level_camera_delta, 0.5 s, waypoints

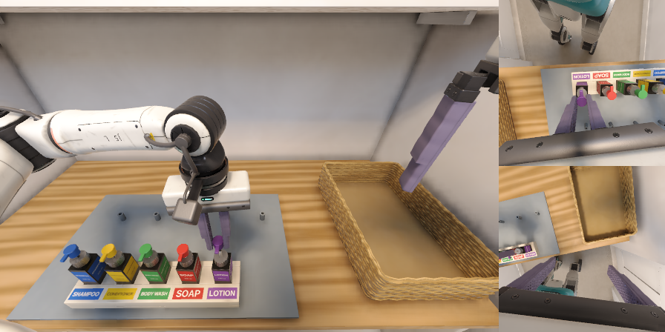R 277 169 169, 0 100 0, 94 0 -34, 128. L -64 365 224, 0 100 0, -99 0 -10, 22. Base. Head 20 37. Camera 562, 0 60 80, 100 0 0

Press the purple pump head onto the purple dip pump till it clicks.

R500500500 L500508500499500500491 B500500500 E496500
